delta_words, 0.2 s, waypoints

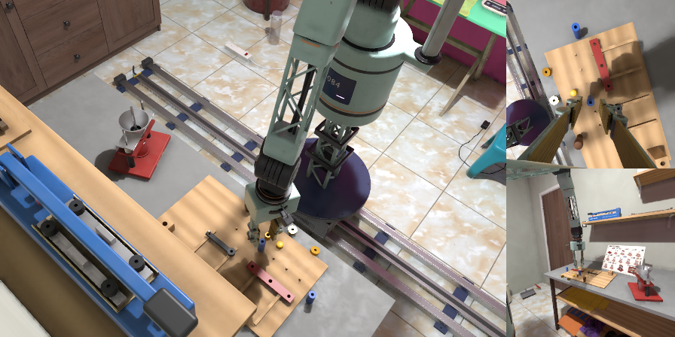R 113 1160 616, 0 100 0, -92 0 -39, 44. Camera 1262, 6 80 59, 100 -7 0

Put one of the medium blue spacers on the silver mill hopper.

R down 17
